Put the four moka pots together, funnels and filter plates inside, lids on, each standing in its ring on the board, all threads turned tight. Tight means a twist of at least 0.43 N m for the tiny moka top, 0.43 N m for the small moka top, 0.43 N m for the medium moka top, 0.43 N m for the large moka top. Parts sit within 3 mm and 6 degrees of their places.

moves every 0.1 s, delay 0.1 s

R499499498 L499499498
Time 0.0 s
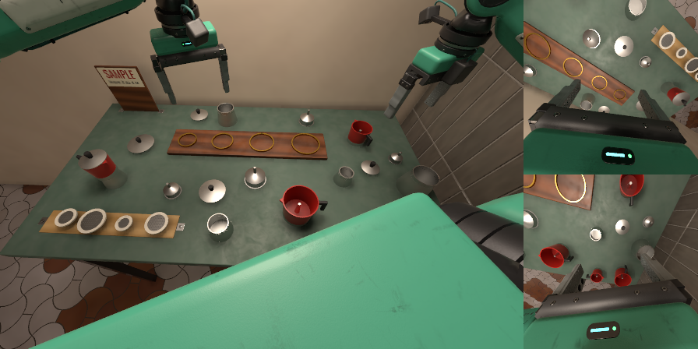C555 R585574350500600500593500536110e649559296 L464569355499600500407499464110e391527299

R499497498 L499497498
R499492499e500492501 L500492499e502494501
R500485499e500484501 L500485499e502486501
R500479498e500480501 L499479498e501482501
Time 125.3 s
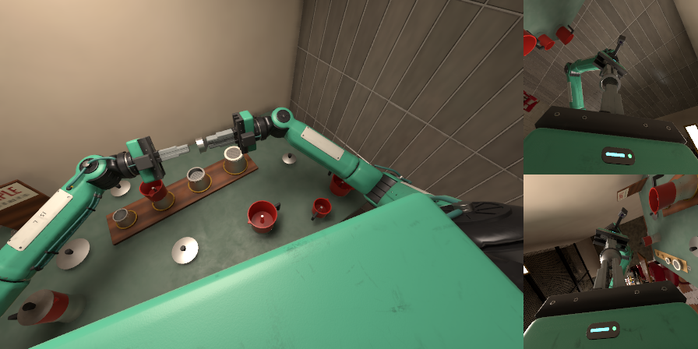C555 R463602349407500463507598482007e590625323 L453602344593499536477421557000e363613241

L513498502
L511498502
L509499502
L507499502
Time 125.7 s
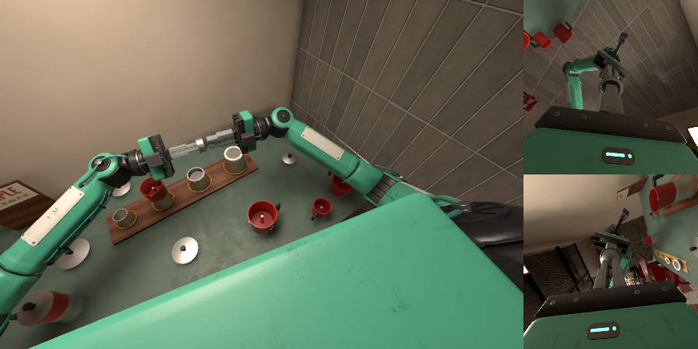C555 R463602349407500463507598482007e590625323 L458601346593498536477421557000e365614244

L505499501501500500513
L503499500
hold
hold
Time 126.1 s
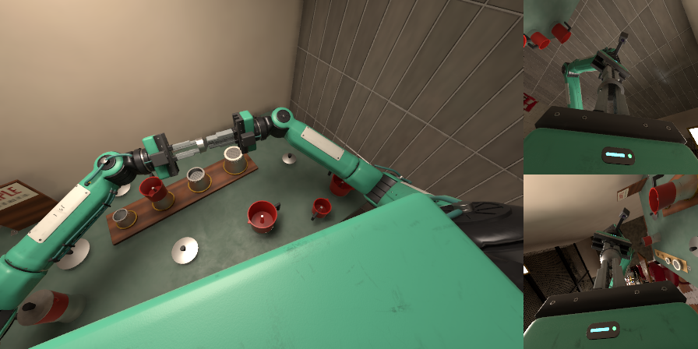C555 R463602349407500464507598482007e590625323 L460601347593498536477420556011e366614245

hold
hold
R500500499500500500518
hold
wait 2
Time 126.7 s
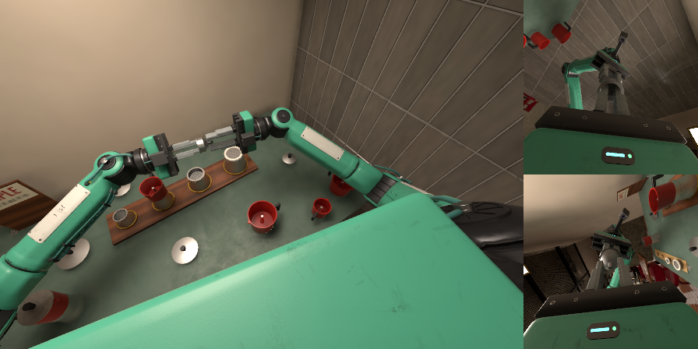C555 R463602349407500464507598482025e590625322 L460601347593498536477421556011e366614245

R502499499 L498500498
R506499501 L493500496499500501500
R511499503 L485503493498500504500
R516499505 L475509490497500509500
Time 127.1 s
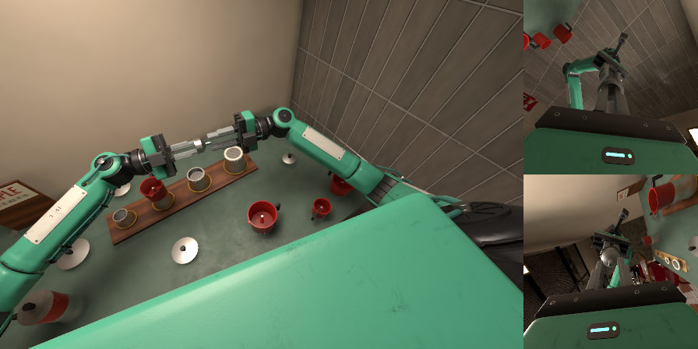C555 R465602350407500464507598482025e592625322 L456602345593501536479421557011e363612243

R520502504503500499500 L466515488494500516500
R521507500508500496500 L460520486491500522500
R519514495515499493500 L456523486490500525500
R517520489522498490500 L454524485490500527500
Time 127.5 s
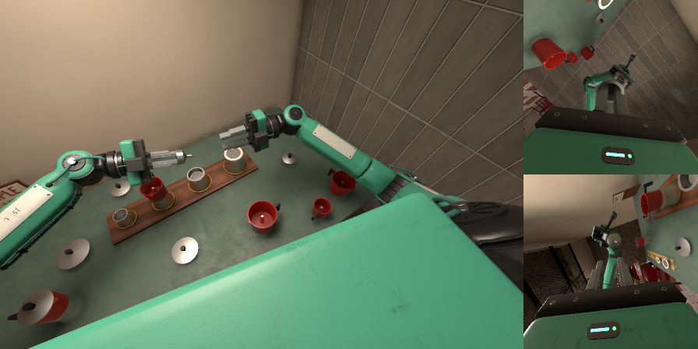C555 R474606351407510464513599494025e600621321 L439611340588533534502425567011e351595237

R515525485527496488540 L453525485490500528500
R514527482529494487540 L453525485489500528500
R514528482529491486540 L452524485489500528500
R515528482529489485540 L451523484489500528500
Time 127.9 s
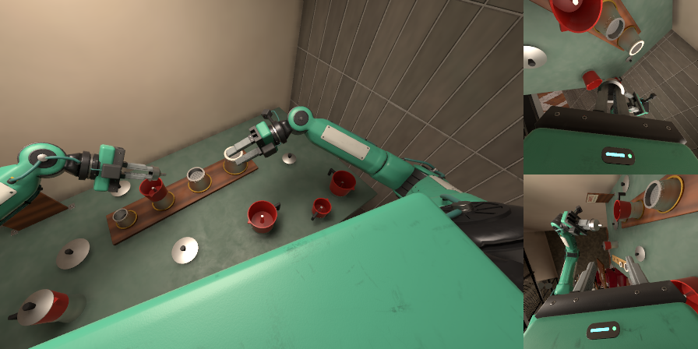C555 R480618344416543467530588537076e608613323 L417622334566571525530444577011e345580234

R515528483528488484534 L451524484489500528500
R515527483527486484500 L451525484489501528500
R516526483525484484500 L453529485490501527500
R517526483523483483500 L456533486491500525500
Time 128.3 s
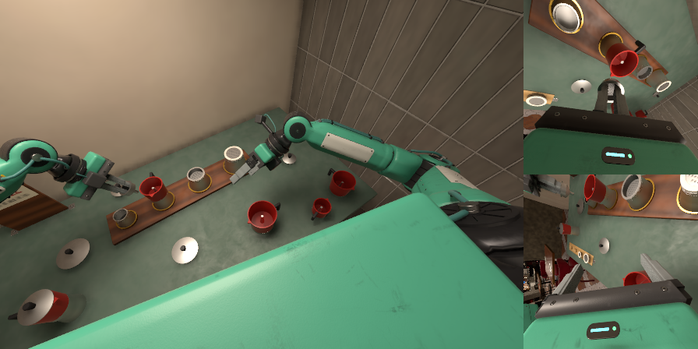C555 R487630336437573475535556575110e609607327 L395634327531594512548474584011e344574234

R517526483522481482500 L462536487492500521500
R517525483521480481500 L469536489493500518500
R517524483518479481500 L478531492495500513500
R518524483516478480500 L487522495497501508500
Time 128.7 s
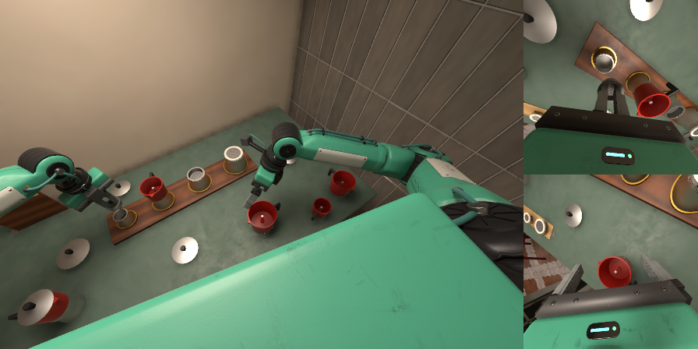C555 R494642329466593487518520596110e604606332 L380649322504600502551496586011e345576236

R517523484514479481500 L495513497498501505500
R515522485511480482500 L499506499
R512519488508484485500 L501501499
R509515492505490490500
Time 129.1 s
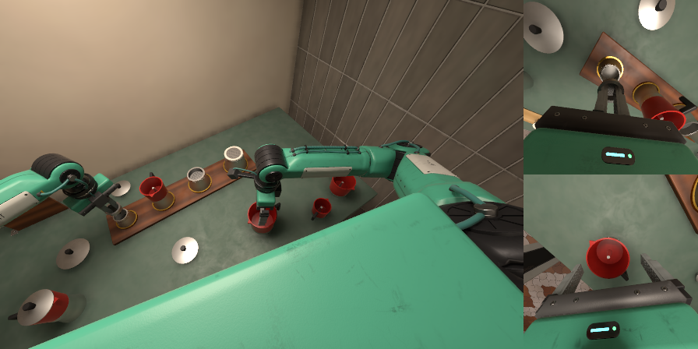C555 R501652323495600498491501600110e595607336 L379653322500600500552500585011e345577237

R505509495502495494500
R503504497
R501501500
R501500500500500500500
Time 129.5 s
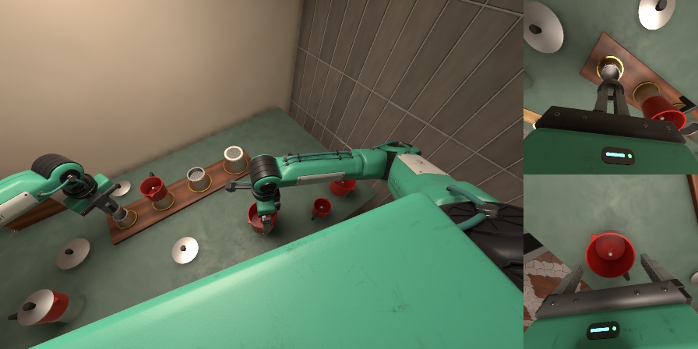C555 R502655322500600500487500599110e593608337 L379653322500600500552500585011e345577237

hold
hold
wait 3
R499504499 L498504500
R498509498 L494510501
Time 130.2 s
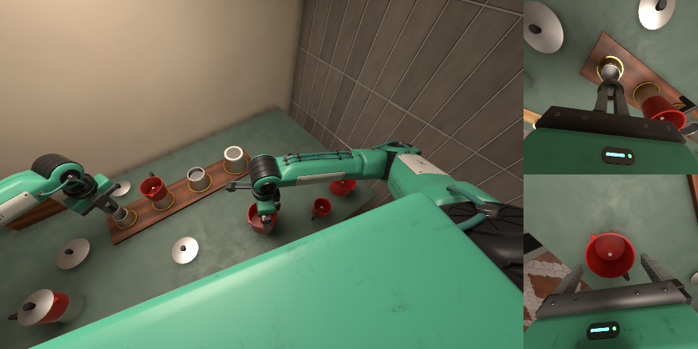C555 R502655322500600500487500599110e592608337 L378654322500600500552500585011e345577237

R498513498 L494516501500500499500
R499515498 L495519501
R500514499 L498518500500500500500e503505506
R501509499 L501514499
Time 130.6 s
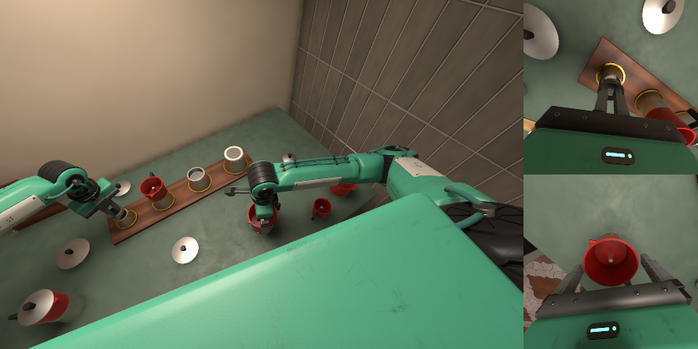C555 R501662321500600500487500599110e592611335 L376662322501600499552500585011e346580238

R501504499 L501510500
L501509499
L501507499
L501505499
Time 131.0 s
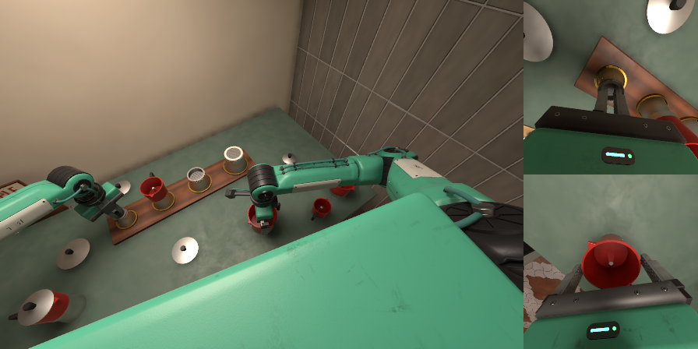C555 R501663321500600500487500599110e592611335 L376666322501600499552500585011e347582239

hold
hold
R501499500500500501479 L501500499500500500494
L501500499500500500494
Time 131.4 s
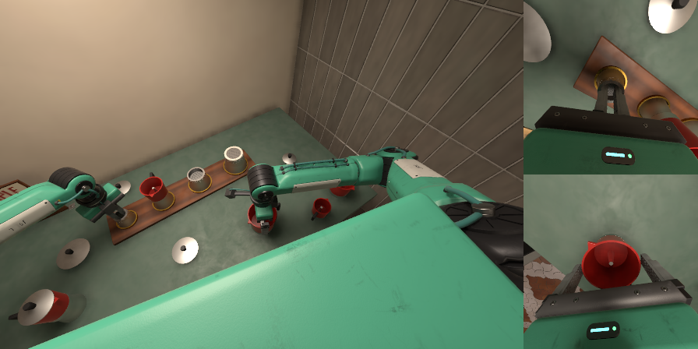C555 R501663321500600500487500599099e592611335 L376667322501600500552500585001e347582239

R501500499 L501499500500500500495
hold
R501499499
R501495499 L500496499
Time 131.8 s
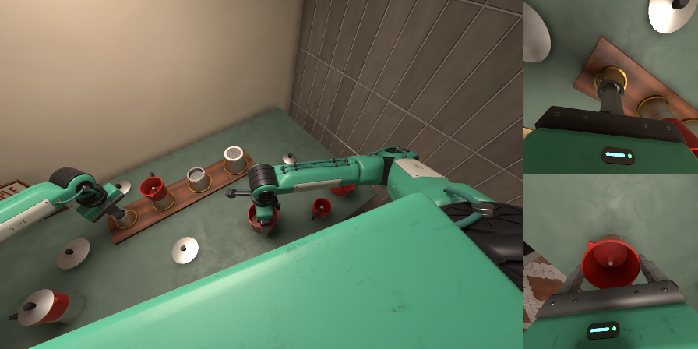C555 R501663321500600500486500599099e593611335 L376667322501600499552500585000e347582239

R501489499 L500492499
R500481501501498500500 L501486499
R499474503501495500500 L500482501
R496471510500487500500 L495482508500498500500
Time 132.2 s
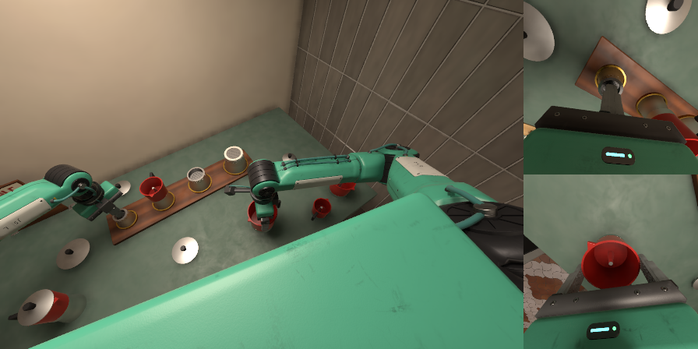C555 R500656322499600500483499599099e592608337 L376662323501600500552500585000e346580238

R493471520500477499500 L489485518500496500500
R489474530500467499500 L482491530500495500500
R487476536500460500500 L476497540500493501535
R486477539500457500500 L472504545500492501500
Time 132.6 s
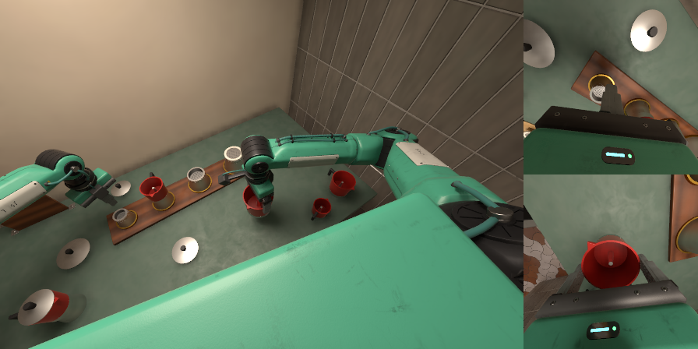C555 R496644335500600499439501580099e587598345 L368658335501600499545500589001e349580247

R485477540501456500500 L472509546500492501500
R485477539501455501500 L475513541501493501500
R485479539501455501500 L479515533501494501500
R486483539501455500500 L486513522501496501500
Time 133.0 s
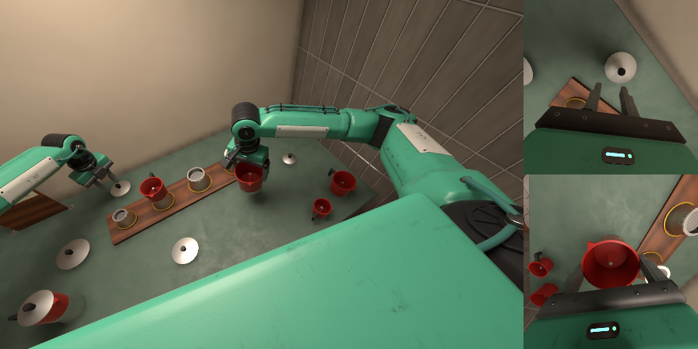C555 R489635352500600500403500523099e581587351 L356664353501600499535501594035e358584263

R486487539501455500500 L492510512501498501500
R485492538500455500500 L497505505
R485495538500455500500 L499501501
R485497537501457500500 L501500499
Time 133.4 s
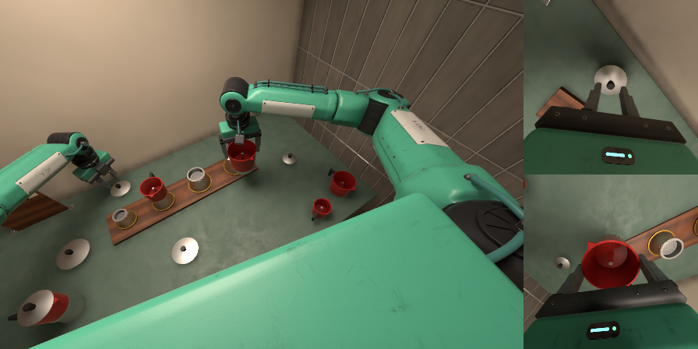C555 R482632370500600499411500455099e573580355 L354667357500600500534500594035e361586268

R487497535501460501500
R490498527501469501500e483489505
R494498518501479500500e487493503 L501498499
R498498509501488500500e492499501
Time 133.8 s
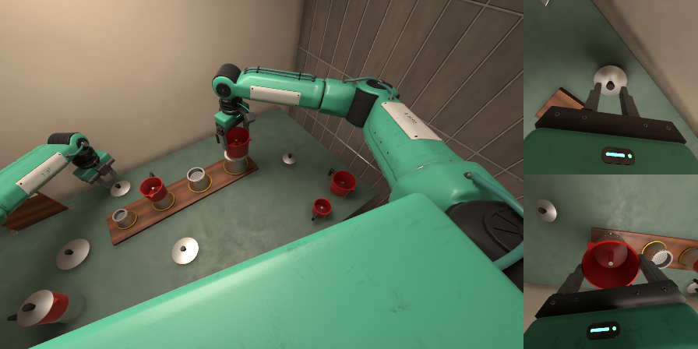C555 R477632383500600500442500419099e566576357 L354667357500600500534500594035e361586267

R499498502e496500500
Re497500500
R501499499500500500500
hold
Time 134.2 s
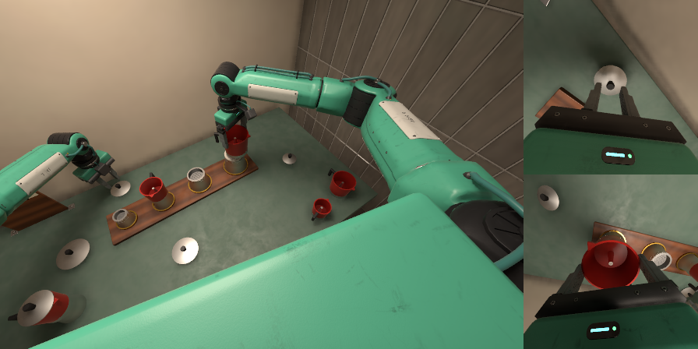C555 R477632384500600500445500416099e566576357 L354667357500600500534500594035e361586267

hold
hold
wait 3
R498501501 L502503498
R495505503 L503507498
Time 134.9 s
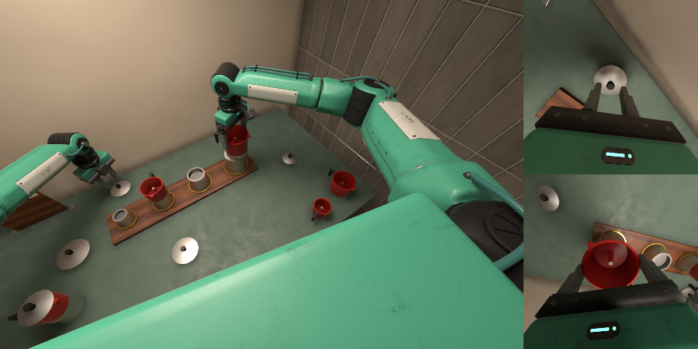C555 R476632384500600500445500417099e565576357 L354668357500600500534500594035e361586267

R492509504 L503511498
R491511504 L502513498
R494510502 L502511498
R498508500 L501507499
